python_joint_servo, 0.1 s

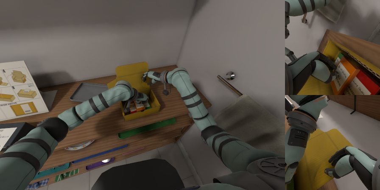R joints 31 25 -8 106 72 -73 0, 547 -124 1011, 38 29 -88, 59 66 47, 18, tips 13 24 104, 18 55 105, 3 54 105. L joints 58 20 -56 88 71 -69 -2, 478 -81 909, 28 2 -96, -10 99 -1, 9, tips 12 -30 102, 17 -47 102, 4 -56 105. Torso joints 291. Base. Head -10 45. Camera 110 -15 1417, 64 -12 -76, -18 -98 1
right.servo_j([0.538, 0.429, -0.139, 1.854, 1.248, -1.273, -0.005])
right.gripper.move(0.018)
right.move_thumb(0.013, 0.024, 0.104)
right.move_index(0.018, 0.055, 0.105)
right.move_middle(0.003, 0.054, 0.105)
left.servo_j([1.017, 0.344, -0.976, 1.541, 1.245, -1.199, -0.028])
left.gripper.move(0.009)
left.move_thumb(0.012, -0.030, 0.102)
left.move_index(0.017, -0.047, 0.102)
left.move_middle(0.004, -0.056, 0.105)
torso.move(0.291)
base.move(0.000, 0.000, 0.000)
head.move(-0.177, 0.786)

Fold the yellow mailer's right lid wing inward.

right.servo_j([0.548, 0.500, -0.139, 1.839, 1.418, -1.321, -0.064])
right.gripper.move(0.019)
right.move_thumb(0.013, 0.025, 0.105)
right.move_middle(0.003, 0.056, 0.105)
left.servo_j([1.011, 0.340, -0.981, 1.528, 1.239, -1.189, -0.039])
left.gripper.move(0.019)
left.move_thumb(0.013, -0.024, 0.104)
left.move_index(0.017, -0.055, 0.105)
left.move_middle(0.004, -0.055, 0.105)
head.move(-0.176, 0.786)
